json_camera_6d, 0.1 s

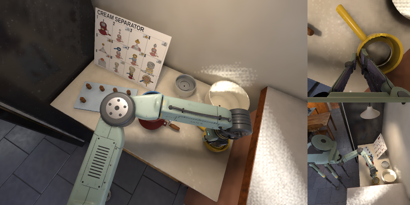R 249 170 646, -4 44 90, 99 -6 8, 10. Base. Camera 690, 4 -44 -90
{"arm": {"position": [0.249, 0.170, 0.646], "rotation": [-0.092, -0.896, 0.434, 0.995, -0.064, 0.078], "gripper": 0.010}, "base": [0.000, 0.000, 0.000]}

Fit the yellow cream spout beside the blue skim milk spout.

{"arm": {"position": [0.249, 0.156, 0.620], "rotation": [-0.178, -0.887, 0.425, 0.983, -0.142, 0.116], "gripper": 0.000}, "base": [0.000, 0.000, 0.000]}
